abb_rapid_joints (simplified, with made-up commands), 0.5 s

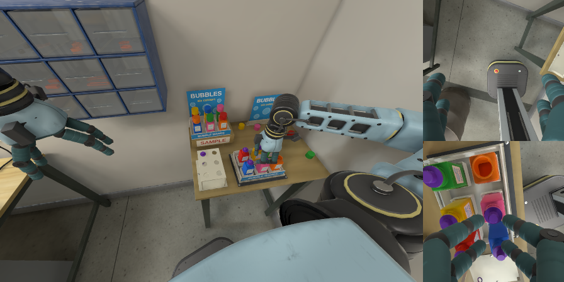R joints 71 101 -77 138 -93 83 64, 307 -352 125, 0 -1 -100, -89 45 -1, 21, tips 19 -18 131, 19 19 131, -19 18 131, -19 -18 131. L joints 119 44 -94 105 -66 100 -27, 423 153 316, 0 0 -100, 0 -100 0, 112, tips 19 66 131, 19 -66 131, -19 -66 131, -19 66 131. Torso joints 659. Base. Camera 122 -37 576, 58 -30 -76, -46 -89 0
T_ROB_R: MoveAbsJ [70.6,101.2,-76.8,138.2,-92.6,83.5,64.5], v10, fine, tool0;
T_ROB_R: g_MoveTo 20.7;
T_ROB_R: Set_thumb [18.6,-18.4,131.2];
T_ROB_R: Set_index [18.6,18.5,130.6];
T_ROB_R: Set_middle [-18.6,17.7,130.8];
T_ROB_R: Set_ring [-18.6,-17.6,131.0];
T_ROB_L: MoveAbsJ [118.8,43.8,-93.6,104.9,-65.5,100.4,-27.3], v10, fine, tool0;
T_ROB_L: g_MoveTo 111.7;
T_ROB_L: Set_thumb [18.6,66.1,131.0];
T_ROB_L: Set_index [18.6,-66.1,131.1];
T_ROB_L: Set_middle [-18.6,-66.1,131.0];
T_ROB_L: Set_ring [-18.6,66.1,131.0];
Set_torso [659.4];
Set_base [0.0,0.0,0.0];

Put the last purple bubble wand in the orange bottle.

T_ROB_R: MoveAbsJ [72.4,75.5,-72.3,130.0,-93.5,93.6,80.6], v300, fine, tool0;
T_ROB_R: g_MoveTo 25.3;
T_ROB_R: Set_thumb [18.6,-21.4,131.0];
T_ROB_R: Set_index [18.6,20.5,130.6];
T_ROB_R: Set_middle [-18.6,20.9,130.8];
T_ROB_R: Set_ring [-18.6,-21.2,131.0];
Set_base [0.0,0.1,0.0];
